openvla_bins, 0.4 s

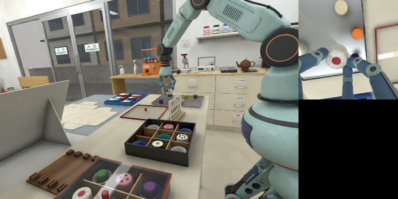R 114 -67 1012, 7 96 27, -90 18 -40, 23, tips 0 -48 146, 5 1 147, -6 2 147. Base. Camera 320, -7 -96 -27

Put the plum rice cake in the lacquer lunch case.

111 131 62 124 77 112 40 128 128 128 128 128 128 128 128 128 128 128 128
